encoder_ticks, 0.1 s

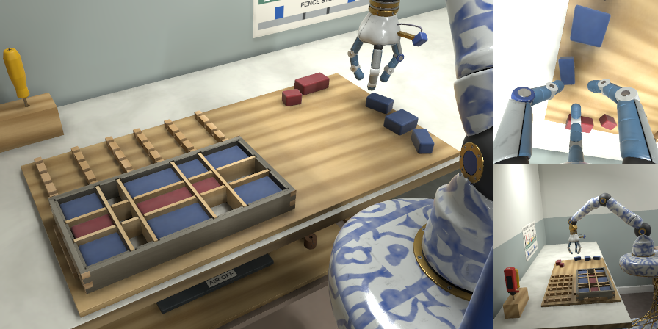R joints 20 43 -10 82 8 57 -110, 542 -240 890, -1 1 -100, 21 98 0, 43, tips 0 -29 147, 25 15 146, -25 15 147. Torso joints 507. Base. Camera -208 515 1427, 69 -40 -60, -50 -87 0
2277,2532,1936,2980,2138,2695,800,43,0,-29,147,25,15,146,-25,15,147,507,0,0,2048

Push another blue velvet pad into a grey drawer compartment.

2292,2557,1942,2964,2134,2681,775,43,0,-29,147,26,15,146,-26,15,147,507,0,0,2048
